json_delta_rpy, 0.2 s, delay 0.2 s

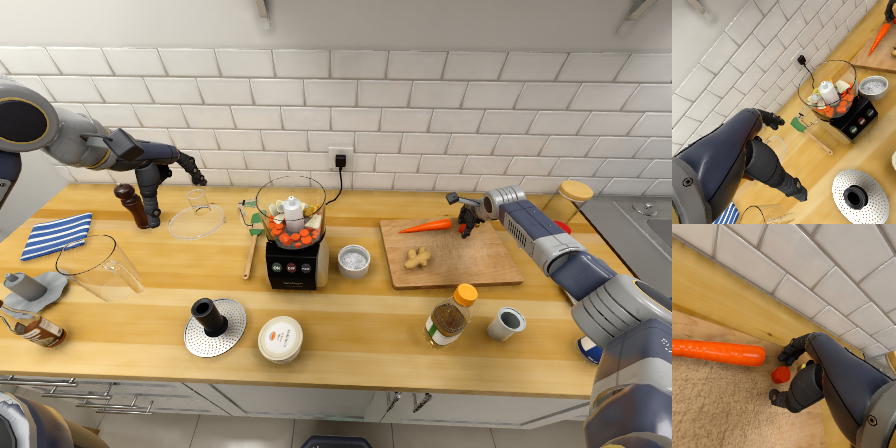R 702 -374 41, 0 0 -100, 97 -25 0, 46, tips 15 16 124, 24 78 126, 6 78 126, -10 41 65, -22 39 59. L 474 300 335, 1 0 -100, -97 26 0, 96, tips 15 12 123, 23 -106 124, 6 -106 125, -10 -40 66, -21 -39 60. Base. Head 2 46. Camera 115 3 656, 69 2 -72, 4 -100 0

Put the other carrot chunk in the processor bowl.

{"right": {"grip": 0.19, "thumb": {"thumb_x": 0.0, "thumb_y": 5.6, "thumb_z": 0.1}, "index": {"index_x": 0.0, "index_y": -6.6, "index_z": 0.5}, "middle": {"middle_x": 0.0, "middle_y": -6.0, "middle_z": 0.5}}}
